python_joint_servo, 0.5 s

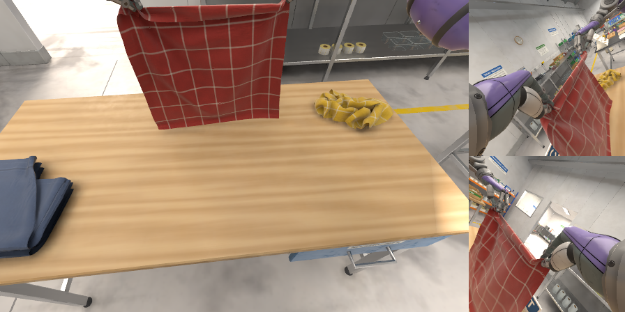R joints 95 42 -57 66 106 -44 -34, 691 -178 1216, 42 39 -82, 61 55 58, 0, tips 15 45 124, 22 56 127, 5 44 122, -12 47 122. L joints 103 38 -66 56 116 -51 -43, 688 160 1211, 32 -37 -87, -57 66 -49, 0, tips 12 -42 123, 22 -50 126, 2 -51 127, -12 -47 122. Torso joints 496. Base. Head -5 52. Camera 124 -7 1382, 61 -5 -79, -9 -100 0
right.servo_j([1.660, 0.729, -0.993, 1.145, 1.844, -0.765, -0.600])
right.gripper.move(0.000)
right.move_thumb(0.015, 0.045, 0.124)
right.move_index(0.022, 0.056, 0.127)
right.move_middle(0.005, 0.044, 0.122)
right.move_ring(-0.012, 0.047, 0.122)
left.servo_j([1.791, 0.655, -1.157, 0.980, 2.021, -0.890, -0.756])
left.gripper.move(0.000)
left.move_thumb(0.012, -0.042, 0.123)
left.move_index(0.022, -0.050, 0.126)
left.move_middle(0.002, -0.051, 0.127)
left.move_ring(-0.012, -0.047, 0.122)
torso.move(0.496)
base.move(0.000, 0.000, 0.000)
head.move(-0.086, 0.908)

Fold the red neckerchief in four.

right.servo_j([1.662, 0.727, -0.992, 1.139, 1.844, -0.766, -0.603])
right.move_thumb(0.021, 0.081, 0.102)
right.move_index(0.019, 0.029, 0.113)
right.move_middle(0.005, 0.040, 0.118)
left.servo_j([1.791, 0.653, -1.155, 0.975, 2.020, -0.889, -0.759])
left.move_thumb(0.021, -0.077, 0.103)
left.move_index(0.019, -0.027, 0.113)
left.move_middle(0.005, -0.036, 0.118)
left.move_ring(-0.012, -0.048, 0.122)
head.move(-0.089, 0.906)
